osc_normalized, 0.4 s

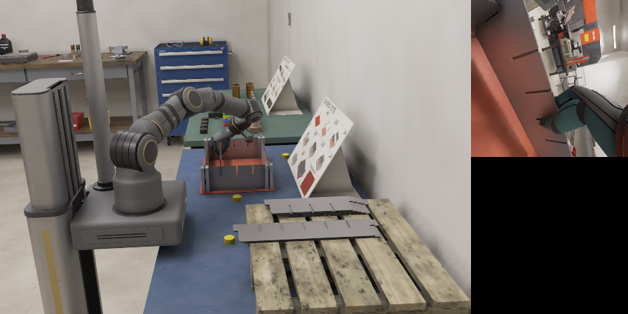R 286 499 876, -7 46 -89, -100 -3 6, 0, tips 12 33 104, 19 44 105, 5 44 105. Base. Camera 293 -1250 1444, 3 95 -32, 100 -4 -3

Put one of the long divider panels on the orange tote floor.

[-0.002, -0.004, -0.128, 0.000, 0.000, 0.000, 1.00, 0.000, 0.000, 0.000, 0.000, 0.000, 0.000, 0.000, 0.000, 0.000, 0.000, 0.000, 0.000]
